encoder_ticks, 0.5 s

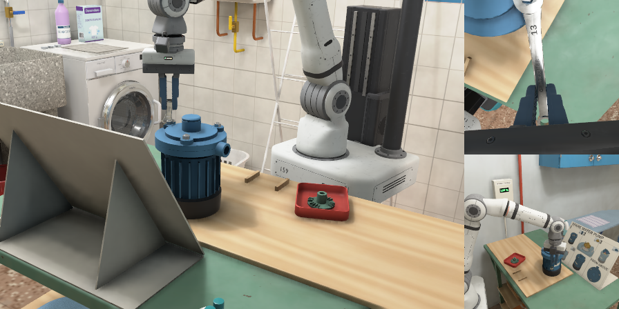R joints 10 15 98 0 67 122, 550 -85 197, 1 0 -100, 75 -66 1, 12. Torso joints 422. Base. Camera 1234 792 493, -67 -66 -35, -71 71 3
2159,2217,3162,2047,2809,3433,12,422,0,0,2048

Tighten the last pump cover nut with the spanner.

2124,2174,3218,2052,2801,3710,0,422,0,0,2048
